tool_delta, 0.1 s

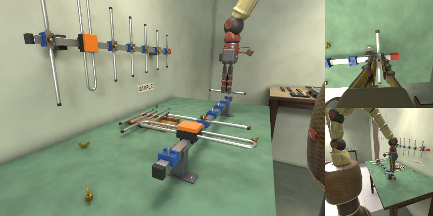R 308 127 837, -2 100 0, 54 1 84, 13. Base. Camera 246, 0 26 97, 100 0 0

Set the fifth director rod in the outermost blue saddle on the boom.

R496509504499499495496 B500500500
